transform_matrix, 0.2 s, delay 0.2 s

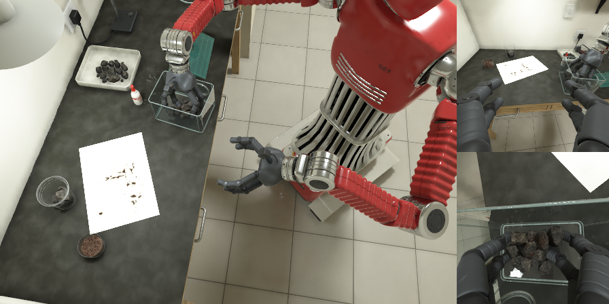R 642 -274 807, 23 30 -92, 56 -82 -13, 74, tips 19 -39 146, 18 51 147, -18 28 146, -18 -42 146. L 672 32 959, 56 -72 -41, -78 -62 4, 103, tips 18 60 146, 18 -59 147, -18 -60 147, -18 60 147. Camera 887 331 1808, -24 -35 -90, -81 59 -1
right matrix: 0.797 0.558 0.230 0.642 0.486 -0.819 0.304 -0.274 0.358 -0.131 -0.924 0.807; gripper: 0.074; thumb: 0.019 -0.039 0.146; index: 0.018 0.051 0.147; middle: -0.018 0.028 0.146; ring: -0.018 -0.042 0.146
left matrix: 0.281 -0.782 0.556 0.672 -0.299 -0.622 -0.724 0.032 0.912 0.037 -0.409 0.959; gripper: 0.103; thumb: 0.018 0.060 0.146; index: 0.018 -0.059 0.147; middle: -0.018 -0.060 0.147; ring: -0.018 0.060 0.147

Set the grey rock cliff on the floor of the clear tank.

right matrix: 0.797 0.558 0.230 0.642 0.486 -0.819 0.304 -0.274 0.358 -0.131 -0.924 0.803; gripper: 0.059; thumb: 0.019 -0.023 0.144; index: 0.019 0.027 0.146; middle: -0.017 0.005 0.139; ring: -0.017 -0.021 0.143
left gripper: 0.104; index: 0.018 -0.060 0.147
